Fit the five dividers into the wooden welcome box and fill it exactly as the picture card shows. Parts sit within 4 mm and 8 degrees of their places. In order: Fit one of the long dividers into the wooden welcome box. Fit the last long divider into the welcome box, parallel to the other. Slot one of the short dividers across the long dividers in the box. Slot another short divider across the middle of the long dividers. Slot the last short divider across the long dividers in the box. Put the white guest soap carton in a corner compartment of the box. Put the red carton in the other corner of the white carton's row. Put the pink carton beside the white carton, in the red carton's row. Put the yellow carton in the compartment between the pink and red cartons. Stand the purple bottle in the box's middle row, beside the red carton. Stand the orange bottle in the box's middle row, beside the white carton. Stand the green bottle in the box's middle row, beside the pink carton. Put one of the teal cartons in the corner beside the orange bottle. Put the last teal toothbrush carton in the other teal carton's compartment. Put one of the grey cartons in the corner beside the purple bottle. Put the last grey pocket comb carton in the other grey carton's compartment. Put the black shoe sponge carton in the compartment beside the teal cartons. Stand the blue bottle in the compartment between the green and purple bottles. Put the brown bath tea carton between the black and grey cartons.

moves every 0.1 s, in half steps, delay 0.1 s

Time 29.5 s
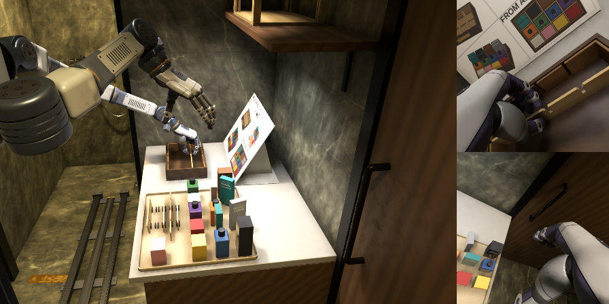C527 R477579447500600500600500494096t515488623i521606624m504606625r487607622l472604602e428546369 L457677590506600501402506483014t515467625i524439625m506439625r490460562l478460555e364591560

L499456496r500500502l500500502
L497444472r500500502
L495448441
L492466413l501500502
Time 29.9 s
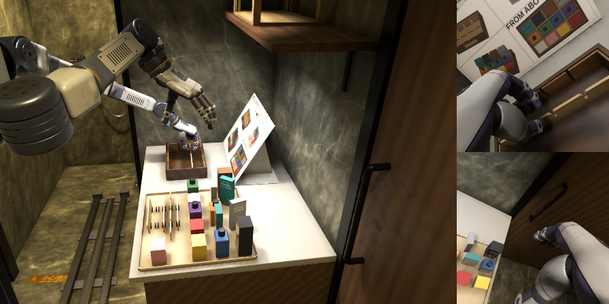C527 R477579447500600500600500495096t515488623i521606624m504606625r487607622l472604602e428546369 L457669586506600502402506483014t515467625i523439625m506439625r490460565l478460558e360581566

L490482394499500498500r500500501
L491494386
L492498386
L492500388501500496500
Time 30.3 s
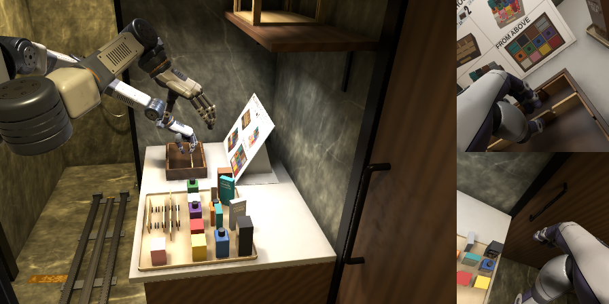C527 R477579447500600500600500495096t515488623i521606624m504606625r487607622l472604602e428546369 L455665565507600501402507483014t515467625i523439625m506439625r490460566l479461559e354582566

R500500500 L490500388501500496500
L491500386
L492498386499500498500
L492500386499500496500
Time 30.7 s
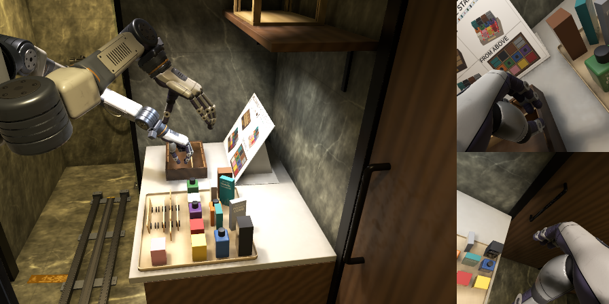C527 R476579447500600500600500495096t515488623i521606624m504606625r487607622l472604602e428546369 L453665543509600502402509483014t515467625i523439625m506439625r490460566l479461559e350594560

L491500384
L491500384501500498500
L491500384501500498500
L491502384501502496500
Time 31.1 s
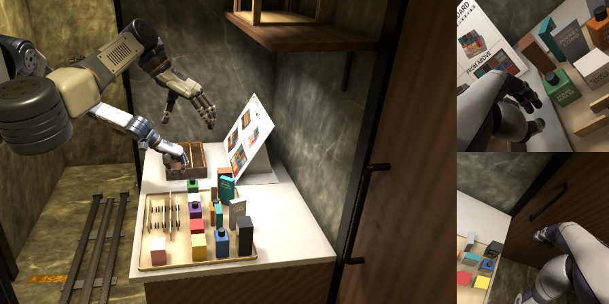C527 R477579447500600500600500494096t515488623i521606624m504606625r487607622l472604602e428546369 L452665520511599502402511483014t515467625i523439625m506439625r490460566l479461559e349607550

L492502388
L491508399501500498500
L493514409501500498500
L494526436e503530455
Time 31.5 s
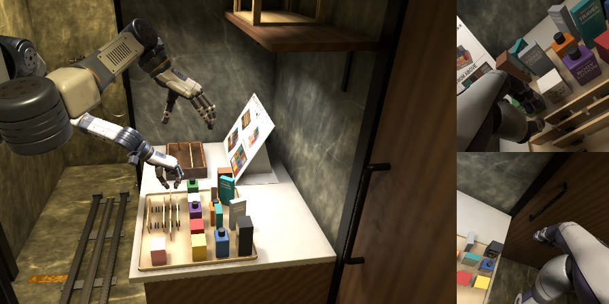C527 R477579447500600500600500494096t515488623i521606624m504606625r487607622l472604602e428546369 L450666499513599502402513483014t515467625i523439625m506439625r490460566l479461559e349619537

L496534466
L499526489
L499512498498500499500
L500502500
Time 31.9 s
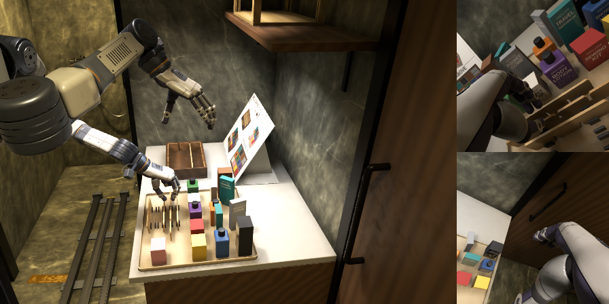C527 R477579447500600500600500494096t515488623i521606624m504606625r487607622l472604602e428546369 L450671492514599503402514483014t515467625i523439625m506439625r490460566l479461559e349621533

hold
hold
Lt500497499i500501500m500501500
Lt501491498i500504499m500503499r500500498l500500499
L500508500t500496499i500501500m500501500r500500499l500501500
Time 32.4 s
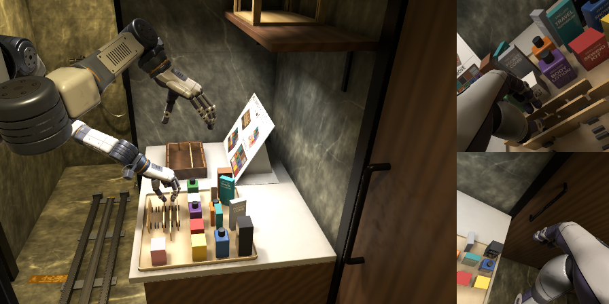C527 R477579447500600500600500494096t515488623i521606624m504606625r487607622l472604602e428546369 L450671492514599502402514483012t515466624i523439625m506439625r490460566l479461559e349621533

L499520502t501492498i500503499m500503499r500500498l500500499
L500530500t499504501i500499501m500499501r500500501l500500501
L500530500t500499500i500501500m500501500r500499500l501500500
L500526500t499505502i500499501m501500501r500500501l500500501
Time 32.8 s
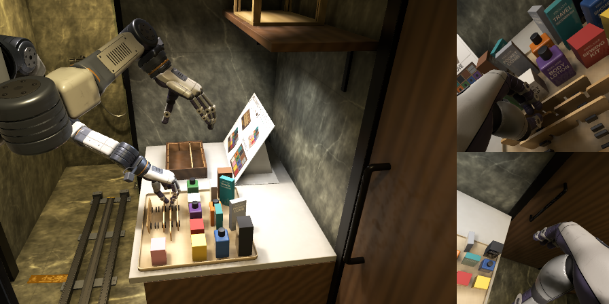C527 R477579447500600500600500494096t515488623i521606624m504606625r487607622l472604602e428546369 L450675492514599502402514483005t515461623i524441625m506441625r490460565l478461559e349622532

L500524500t500503501
L500518500
hold
hold
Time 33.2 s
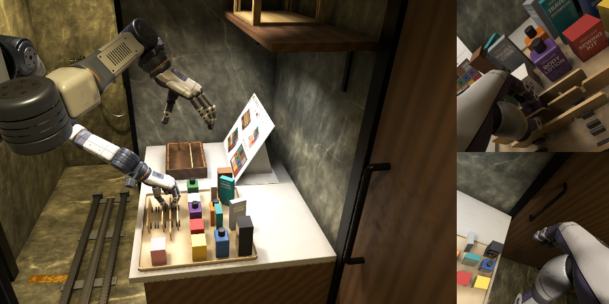C527 R477579447500600500600500494096t515488623i521606624m504606625r487607622l472604602e428546369 L450679492514599502402514483009t515465624i524441626m507441626r490460566l478461560e348622530

hold
Lt500495500i500506500m500506500
hold
Lt500495500i500507500m500506500
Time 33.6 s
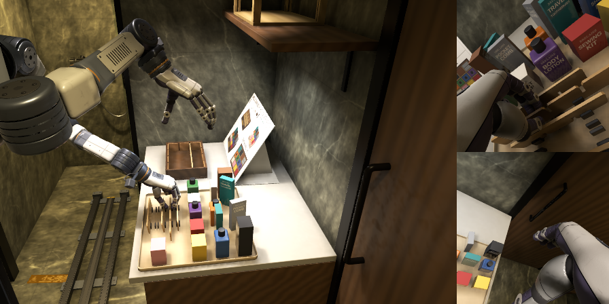C527 R477579447500600500600500494096t515488623i521606624m504606625r487607622l472604602e428546369 L450679492514599502402514483004t515463625i524443626m507444626r490460566l478461560e348622530

Lt500498499i500502499m499502499
Lt500494498i499504498m499503498r500500499l501500499
Lr500500497l501500497
L500490500
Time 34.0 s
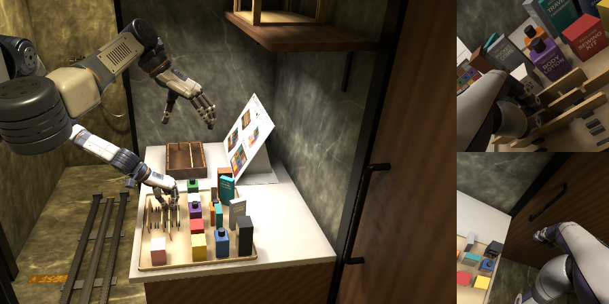C527 R477579447500600500600500494096t515488623i521606624m504606625r487607622l472604602e428546369 L450680492514599502402514483001t515462625i524446626m506446626r490460565l479461559e348623530

L500470500t501494498r500500497
L501452504r500500497l500500498
L499442512l500500498
L498442531e503472542
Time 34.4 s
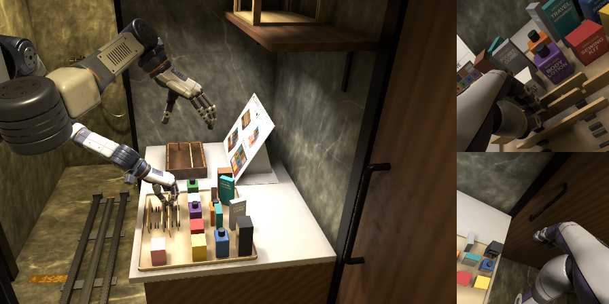C527 R477579447500600500600500495096t515488623i521606624m504606625r487607622l472604602e428546369 L450673493514599502402514483000t515461624i524446626m506446626r490460562l479461556e349621533

L497448553r500499498l500499498
L496460578499500502500
L494472595
L495480606499500502500
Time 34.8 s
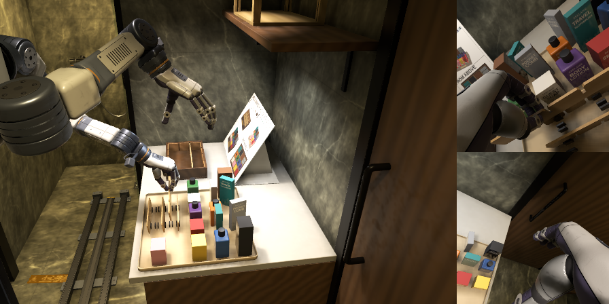C527 R477579447500600500600500494096t515488623i521606624m504606625r487607622l472604602e428546369 L449664504513599502402514483000t515461624i524446626m506446626r490459559l478460554e347611545

L494484610
L493486612499500502500
L493488612e492412564
L493488612501500504500e497410559
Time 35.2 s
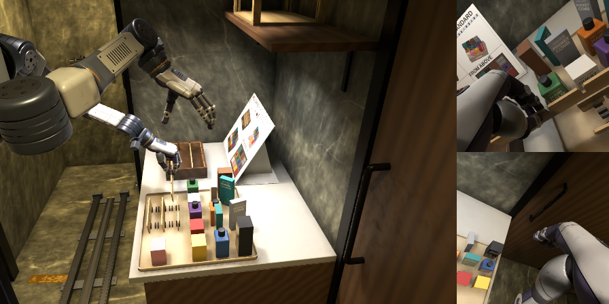C527 R477579447500600500600500495096t515488623i521606624m504606625r487607622l472604602e428546369 L447661526512599502402512483000t515461624i524446626m506446626r490459559l478460554e344596558

L495486612e499410551
L493486612
L493486612499500502500
L493488612
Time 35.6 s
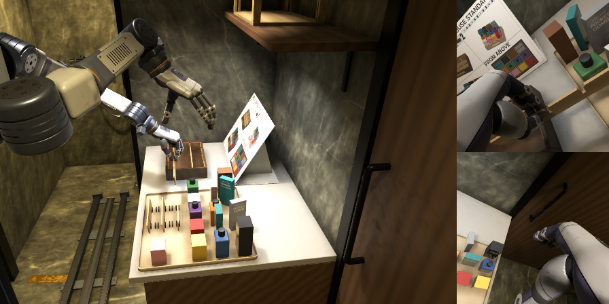C527 R477579447500600500600500495096t515488623i521606624m504606625r487607622l472604602e428546369 L446658549511599502402511483000t515461624i524446626m506446626r490459559l478460554e344578567

L493486614499500502500
L493488612
L494490608501500502500
L495496590
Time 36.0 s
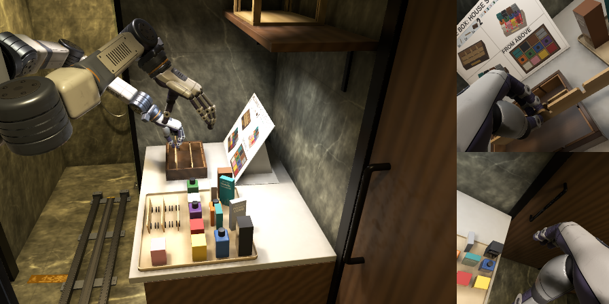C527 R477579447500600500600500495096t515488623i521606624m504606625r487607622l472604602e428546369 L445656571509600501402510484000t515461624i524446626m506446626r490459559l478460554e350560572

L497502557
L499508537499498502500
L499508529
L498508531
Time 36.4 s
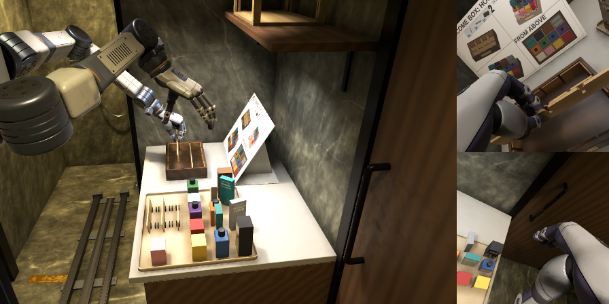C527 R477579447500600500600500494096t515488623i521606624m504606625r487607622l472604602e428546369 L444656582508600501402508483000t515461624i524446626m506446626r490459559l478460554e356555572

L497512528
L499524520
L501536511
L501532502
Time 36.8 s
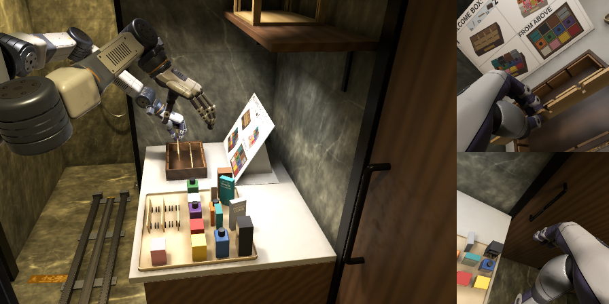C527 R477579447500600500600500495096t515488623i521606624m504606625r487607622l472604602e428546369 L444659587508600502402508482000t515461624i524446626m506446626r490459559l478460554e355561572

hold
L499502502
hold
hold
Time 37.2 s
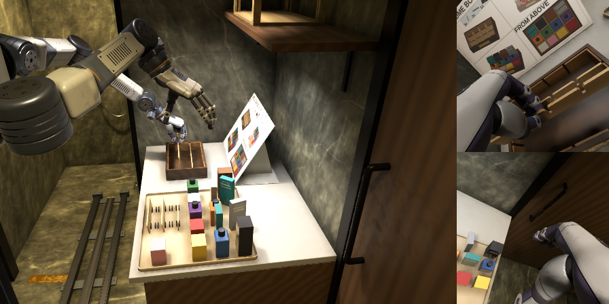C527 R477579447500600500600500494096t515488623i521606624m504606625r487607622l472604602e428546369 L444663587508600501402508483000t515461624i524446626m506446626r490459559l478460554e355563571

hold
hold
L502504501501500502500
L502506501
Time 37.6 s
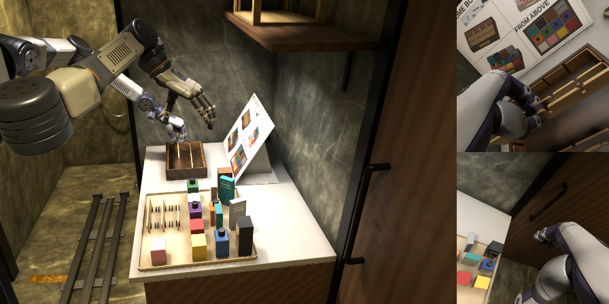C527 R477579447500600500600500495096t515488623i521606624m504606625r487607622l472604602e428546369 L444663587507600502402508483000t515461624i524446626m506446626r490459559l478460554e355564571

L504506501503500505500
L504506501503500505500
L504508501503500505500
L502508501503500505500
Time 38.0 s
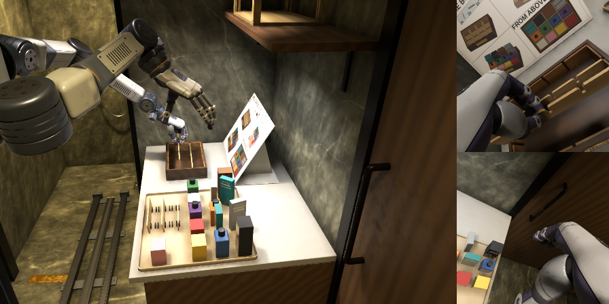C527 R477579447500600500600500494096t515488623i521606624m504606625r487607622l472604602e428546369 L444664588504600504402505483000t515461624i524446626m506446626r490459559l478460554e355567571

L502508501
L502510499
L500512500
L500510500
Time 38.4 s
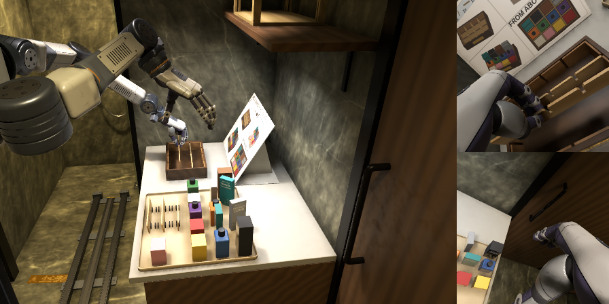C527 R477579447500600500600500494096t515488623i521606624m504606625r487607622l472604602e428546369 L445666588503600504402504483000t515461624i524446626m506446626r490459559l478460554e355570570

L501506498
L502502494
L501500496498500499500
L498502499
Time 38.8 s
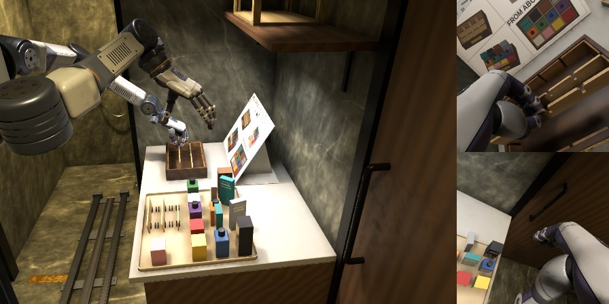C527 R477579447500600500600500495096t515488623i521606624m504606625r487607622l472604602e428546369 L445667587503600504402504483000t515461624i524446626m506446626r490459559l478460554e355570570

L499504502496500499500
L499506502496500499500
L499506502496500499500
L499506502496500499500
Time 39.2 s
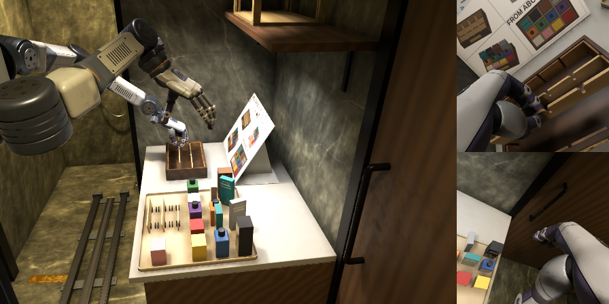C527 R477579447500600500600500495096t515488623i521606624m504606625r487607622l472604602e428546369 L445668587504600502402504483000t515461624i524446626m506446626r490459559l478460554e355572569

L499504502
L499502502
Lt500494498r500499499
hold
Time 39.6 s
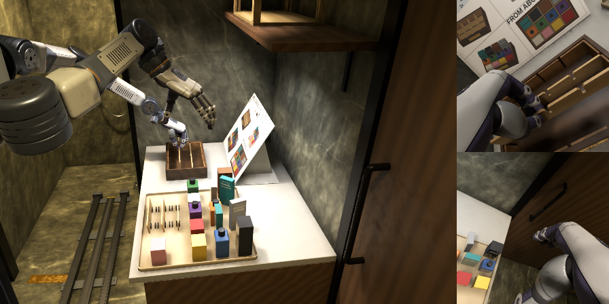C527 R477579447500600500600500494096t515488623i521606624m504606625r487607622l472604602e428546369 L445669588504600501402504483000t515461624i524446626m506446626r490459559l478460554e355573569

hold
L500502500t500491497i499504499m500505498
L500506500t501485494i498507497m500507496
L500508500502498501500t501483494i498508497m499508496r500499499l500499499
L500510500m499508496r500499498l500499498
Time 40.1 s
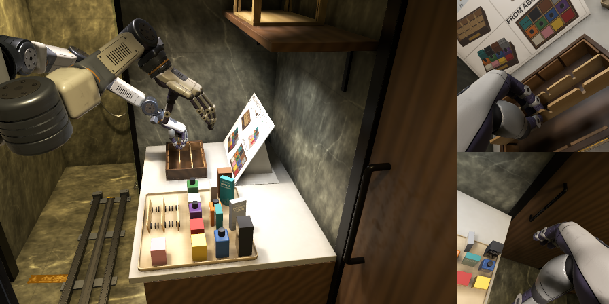C527 R477579447500600500600500494096t515488623i521606624m504606625r487607622l472604602e428546369 L445669588504600501402504483000t515460624i523446625m507446625r490458559l478460553e355573569

L500510500i499508497
L500512500
L499512502r499499499
L499514502
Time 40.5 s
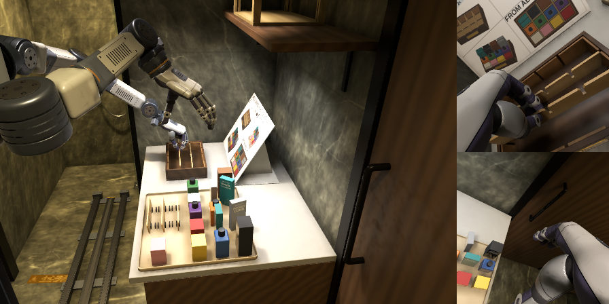C527 R477579447500600500600500494096t515488623i521606624m504606625r487607622l472604602e428546369 L445671588504600502402504482000t515460624i524446626m506446625r490458557l478459552e355575568

L500512500
L500510500
L500510500
L500512500
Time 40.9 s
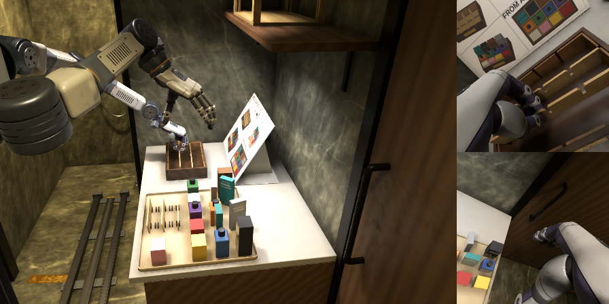C527 R477579447500600500600500494096t515488623i521606624m504606625r487607622l472604602e428546369 L445674588504600501402504482000t515460624i524446626m506446625r489457556l478459552e355578567

L499514502
L499512502
L500510500
L500510500
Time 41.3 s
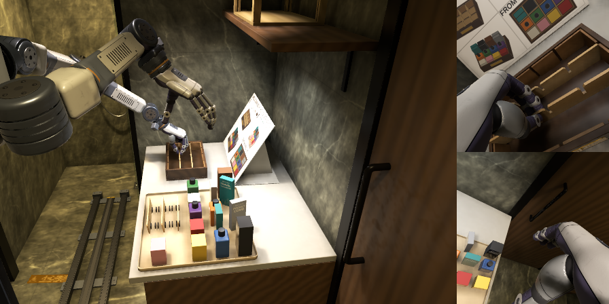C527 R477579447500600500600500494096t515488623i521606624m504606625r487607622l472604602e428546369 L445676588504600501402504482000t515460624i524446626m506446625r489457556l478459552e356580566

L500512500t502483494i498509497l500499499
hold
hold
hold
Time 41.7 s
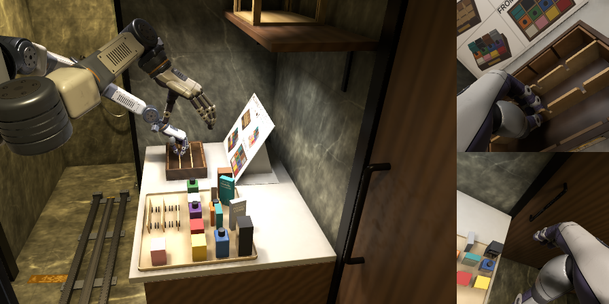C527 R477579447500600500600500495096t515488623i521606624m504606625r487607622l472604602e428546369 L445678588504600501402504482000t515460624i524446626m506446625r489457556l478458551e356582566

Lt502486494i497508496m499507496
Lt501494498i499503499m500503499
Lt500501500i500499500m500499500
Lt500503500i501497500m500497500
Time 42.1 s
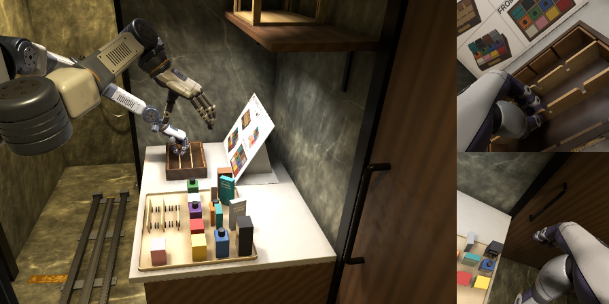C527 R477579447500600500600500494096t515488623i521606624m504606625r487607622l472604602e428546369 L445678588504600501402504482001t515461624i524446626m507445626r489457556l478458551e356582566

Lt500504500i500495500m500495500
Lt500506500i500492500m500494500r500502503l500500502
Lt500504500i500495500r500501503l501502505
Li500498500m500498500r500502506l501504505
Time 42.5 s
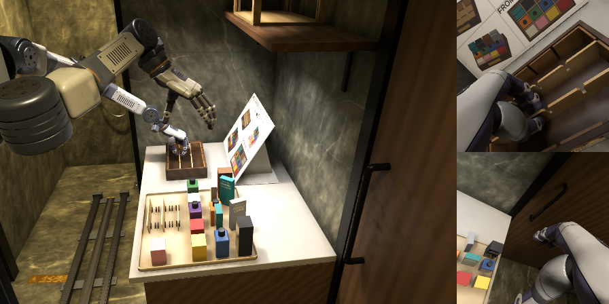C527 R477579447500600500600500494096t515488623i521606624m504606625r487607622l472604602e428546369 L445678588504600501402504482013t515467624i524439626m506439626r490458558l478458553e356582566

Ll501502504
L500480500
L500456500r500500502l501500502
L498436483r500500502
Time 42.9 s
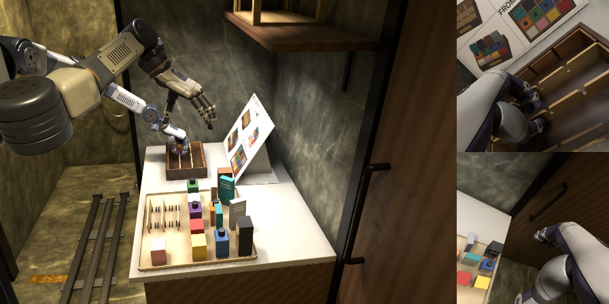C527 R477579447500600500600500495096t515488623i521606624m504606625r487607622l472604602e428546369 L445674588504600502402504482013t515467624i524439626m506439626r490459563l478461557e355578568

L498434454l500500502e492426523
L498450421498502501500r500500502l500500502e479464511
L500472399e463510499
L500490388498500499500
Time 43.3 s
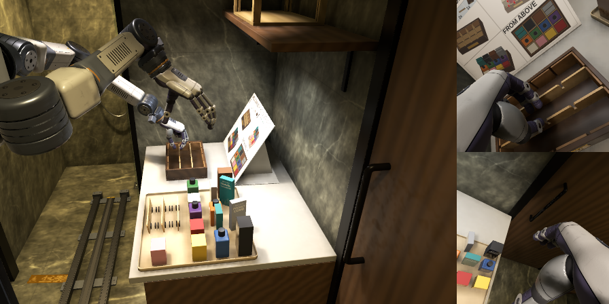C527 R477579447500600500600500495096t515488623i521606624m504606625r487607622l472604602e428546369 L444664574503600501402503483013t515467624i524439626m506439626r490459565l478461559e351570570

L501498386501500498500r500501501
L501502385501500498500
L500502380501500498500
L501502378
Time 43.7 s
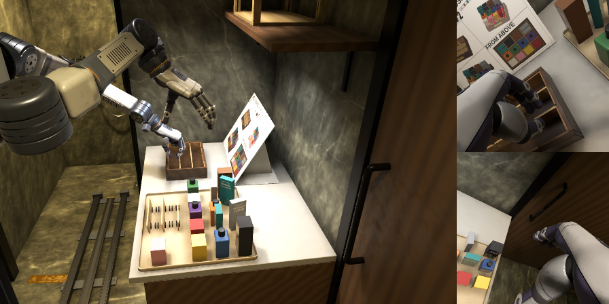C527 R477579447500600500600500495096t515488623i521606624m504606625r487607622l472604602e428546369 L445664551504600501402505483013t515467624i524439626m506439626r490460566l478461560e344584565

L501502378501500498500
L500504380
L501504378
L500504380e512570447
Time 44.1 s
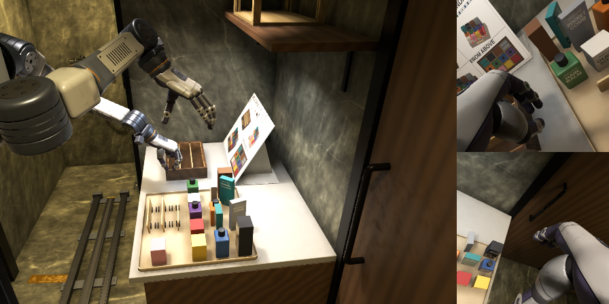C527 R477579447500600500600500494096t515488623i521606624m504606625r487607622l472604602e428546369 L445664527505600502402506482013t515467624i524439626m506439626r490460566l478461560e343600555

L500504380499502498500e515568442
L499504378e517568436
L498506380e519566428
L501508386e521560427
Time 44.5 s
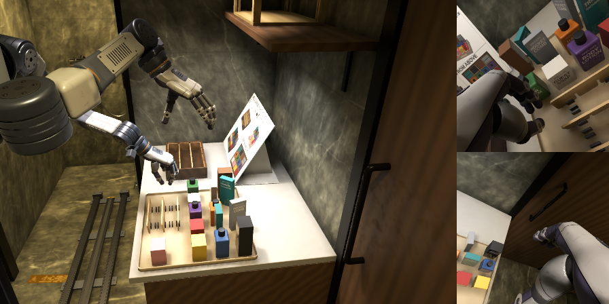C527 R477579447500600500600500494096t515488623i521606624m504606625r487607622l472604602e428546369 L445665503506600501402507483013t515467624i524439626m506439626r490460566l478461560e346614543

L500514397e519554428
L500524421501500498500e511540443
L500534454
L499530481
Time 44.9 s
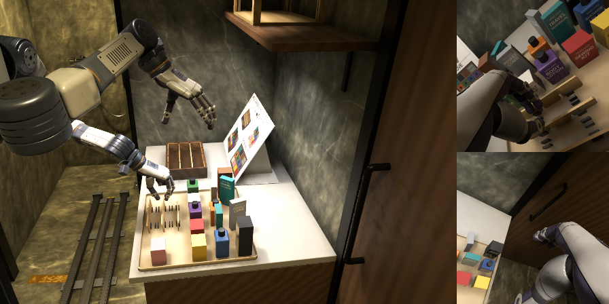C527 R477579447500600500600500494096t515488623i521606624m504606625r487607622l472604602e428546369 L445669487507600502402507483013t515467624i524439626m506439626r490460566l478461560e349622531

L499516496
hold
hold
hold
